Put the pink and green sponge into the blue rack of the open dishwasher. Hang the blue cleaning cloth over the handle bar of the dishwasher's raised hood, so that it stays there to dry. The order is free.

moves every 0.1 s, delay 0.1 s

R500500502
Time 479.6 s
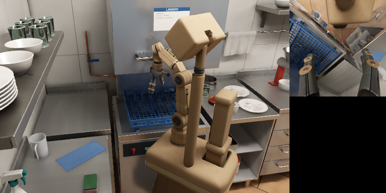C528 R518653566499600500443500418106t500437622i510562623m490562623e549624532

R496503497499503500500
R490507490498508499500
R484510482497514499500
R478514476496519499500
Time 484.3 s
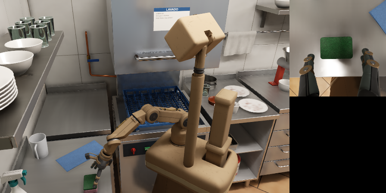C528 R437730472454588491481500598106t500437622i510562623m490562623e505660502

R491517498500501500500
R493512499
R497507500
hold
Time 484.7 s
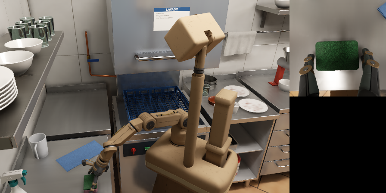C528 R433737471454589492482500598106t500437622i510562623m490562623e502669501

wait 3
Rt500503500i500497500m500497500
Rt500508500i500492500m500492500
Rt500512500i500488500m500488500
Rt500511500i500489500m500489500
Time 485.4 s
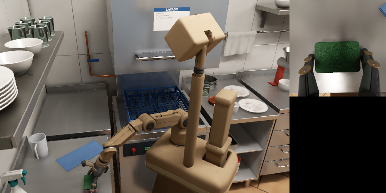C528 R433737470454588492482500598100t500442623i510557624m490557624e502669501

Rt500506500i500501500m500501500
Rt500500501i500501500m500501500
Ri500499500m500499500
Rt500499500i500497500m500497500
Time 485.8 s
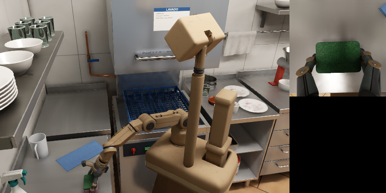C528 R433737470454588492482500598092t500447623i510554624m490554623e502669501

Rt500501500
Rt500502500i500498500m500498500
hold
R501498502
R502491502t500502500
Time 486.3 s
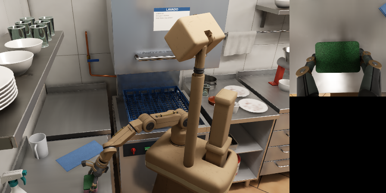C528 R433737471454588492482500598090t500447623i510551623m490551623e502668501

R503482502m500498500
R504474502i500498500
R505469502t500502500
R505468502t500503500
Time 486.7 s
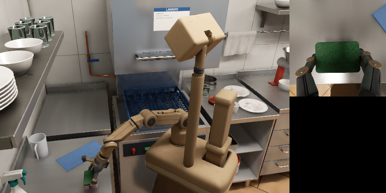C528 R434726471454588492482500598089t500447622i510551623m490551623e505660502

R505472502i500498500m500498500
R504479502
R502485502m500497500
R501492502i500497500
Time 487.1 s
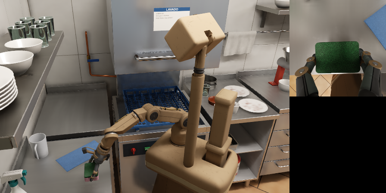C528 R436716471454588492482500598088t500448622i510550623m490550623e507655503

Rt500503501
hold
Rm500497501
R501500503
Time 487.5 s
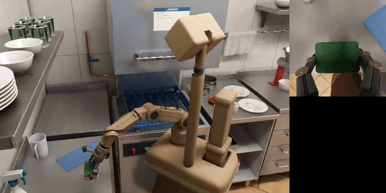C528 R436716471454588492482500598087t500448623i510549623m490550623e507655503

R503499513500503500500t500503500
R505498524499507500500
R508497536499510500500
R510496545500512499500
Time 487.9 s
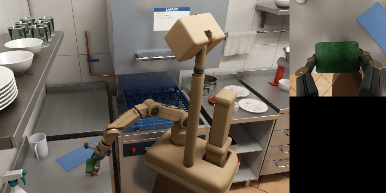C528 R438715481453588495491501600086t500448622i510549623m490549623e509648508

R511495549501513499500
R511495551501514499500
R511496552500515499500
R512496552500515499500
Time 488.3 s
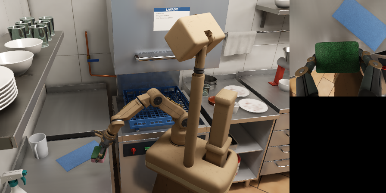C528 R443713503454589505512501599086t500449622i510549623m490549623e514639517

R512496551501515499500
R513496551501515498500
R514497551500515498500
R515497551500515499500
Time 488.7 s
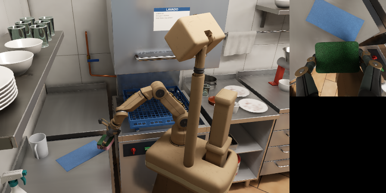C528 R449711525458590514534501594086t500449622i510549623m490549623e518634525

R517497551501515499500
R519498550501514499500
R520499549500514499500
R521499549500515499500
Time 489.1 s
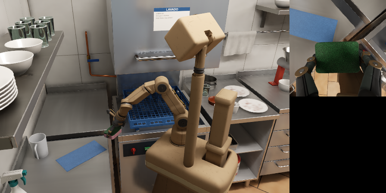C528 R457711547463590522553501585086t500449622i510549623m490549623e523631532

R522499549501515499500
R523500548501514499500
R525500547500514499500
R527501546500514499500
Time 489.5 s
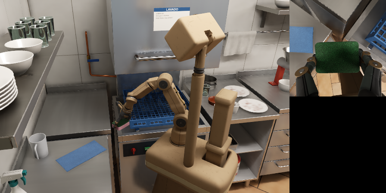C528 R467711568469591529570501571086t500449622i510549623m490549623e527629538

R528502545500514498500
R529501545500514498500
R530502545500514499500
R531503544501514499500
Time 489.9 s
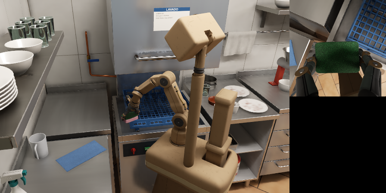C528 R481712587477591533583501555086t500449622i510549623m490549623e530629544

R531503543501513499500
R531503543500513499500
R532503544500514499500
R532504544500513499500
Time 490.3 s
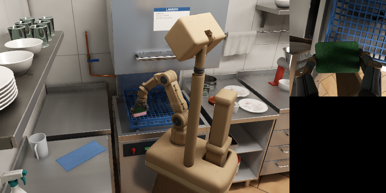C528 R495713606484592537593501537086t500449622i510549623m490549623e532631552

R531508542500513499500
R529515540500512499500
R523528532500510499500
R515540522501507499500
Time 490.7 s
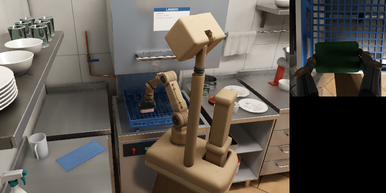C528 R507721622491592538598501521086t500449622i510549623m490549623e533637563

R507544511
R502541504
R500532501
R500521501500500500500
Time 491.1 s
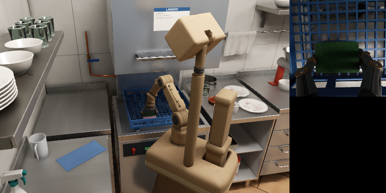C528 R509738624493592539598500518086t500449622i510549623m490549623e530647571

R500511501
hold
hold
hold
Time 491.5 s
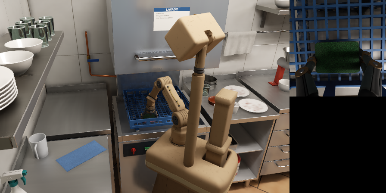C528 R509741624493592539598500518086t500449622i510549623m490549623e529648572

Rt500502501i500499501m500499500
Rt500496501i500505501m500505501
Rt500492501i500510501m500510501
Rt500491500i500511500m500511500
Rt500493499m500508499
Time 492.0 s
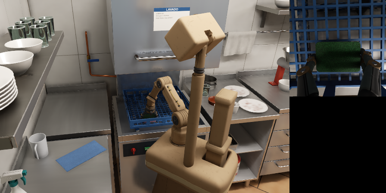C528 R509741624493592539598500518103t500441623i510559624m490559624e529648572

Rt500496499
hold
hold
hold
hold
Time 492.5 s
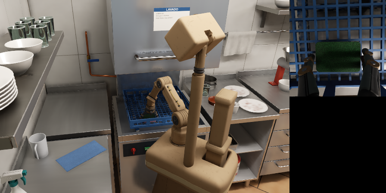C528 R509741624493592539598500518106t500437622i510562623m490562623e529648572

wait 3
R500500500
hold
hold
R501490498t500503500i500497500m500497500
R501477496t500509500i500492500m500492500
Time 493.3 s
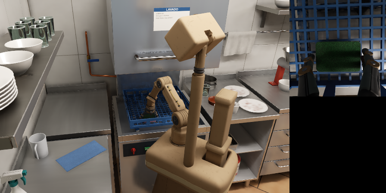C528 R509739624493592539598500518106t500438622i510561623m490562623e529647571

R500465494t500512500i500488500m500488500
R499458491500499500500t500511500i500489500m500489500
R493457486500494500500t500509500i500489500m500489500
R484461482501489501500t500506500i500489500m500489500
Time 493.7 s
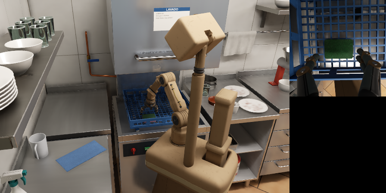C528 R508721619491592539598500522083t500451622i510548624m490548624e533636561

R475474478501484501500t500505500i500489500m500489500
R469486476502480501500t500505500i500489500m500489500
R466493476502479502500t500506500i500489500m500489500
R466497476501478502500t500508500i500489500m500489500
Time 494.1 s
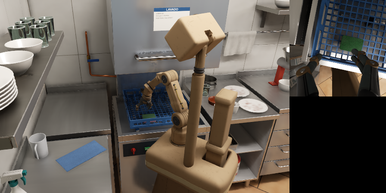C528 R495713609479590538588500548064t500457623i510535624m490535624e533631553

R466498476502478502500t500508500i500495500m500495500
R465499476502478502500t500509500i500495500m500495500
R465500476502478502500t500508500
R465501477502478503500t500504500
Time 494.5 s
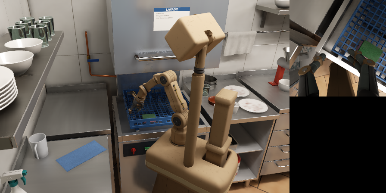C528 R480712597466588532568500574047t500467623i510528624m490529624e530631550

R465503477502478503500t500505500
R465504477502478503500t500503499i500497499m500497499
R465505476502478502500t500508498i500493498m500493498
R465506477502478503500t500502500i500499500m500499500
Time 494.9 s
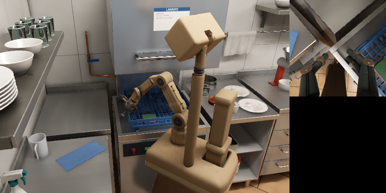C528 R464714587454586522540498592038t500472622i510525623m490525623e525633549

R465508477502478503500i500502500m500502500
R466509477502479503500m500503501
R466510477502479503500
R465510478503478503500
